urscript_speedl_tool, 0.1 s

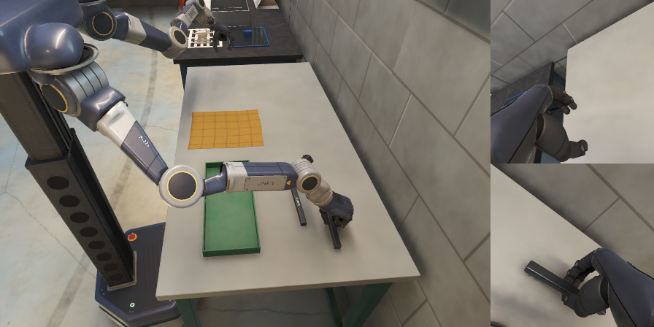R 254 742 540, 0 100 0, 100 0 0, 11, tips 15 31 124, 24 57 126, 5 58 125, -10 41 57, -21 40 52. L -114 609 1487, 0 100 0, -90 0 -44, 54, tips 15 -12 124, 24 -81 125, 6 -81 125, -10 -41 66, -22 -39 60. Base. Camera 1630, -1 68 73, 100 1 0

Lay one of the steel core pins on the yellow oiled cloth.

speedl(in_tool([0.000, 0.000, 0.000, 0.00, 0.00, 0.00]), a=5) # right
rq_move(255) # right
set_thumb([0.000, 0.000, 0.000]) # right
set_index([0.000, 0.000, 0.000]) # right
set_middle([0.000, 0.000, 0.000]) # right
set_ring([0.000, 0.000, 0.000]) # right
set_little([-0.004, 0.009, -0.009]) # right
speedl(in_tool([0.000, 0.000, 0.000, 0.00, 0.00, 0.00]), a=5) # left
rq_move(112) # left
set_thumb([0.000, 0.000, 0.000]) # left
set_index([0.000, 0.000, 0.000]) # left
set_middle([0.000, 0.000, 0.000]) # left
set_ring([0.000, 0.000, 0.000]) # left
set_little([0.000, 0.000, 0.000]) # left
set_base([0.000, 0.000, 0.00])
